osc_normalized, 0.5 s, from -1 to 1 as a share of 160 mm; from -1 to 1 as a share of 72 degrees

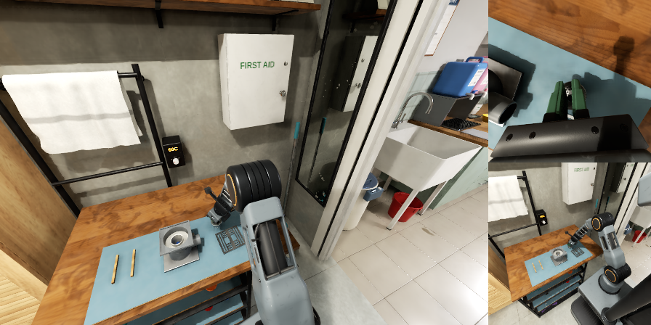R 575 -25 62, 45 22 -87, 45 -89 1, 11. Base. Camera 19 124 728, 73 -40 -55, -48 -88 0

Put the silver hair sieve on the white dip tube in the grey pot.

[-0.068, 0.228, 0.524, 0.001, -0.003, 0.018, 1.00, 0.000, 0.000, 0.000]
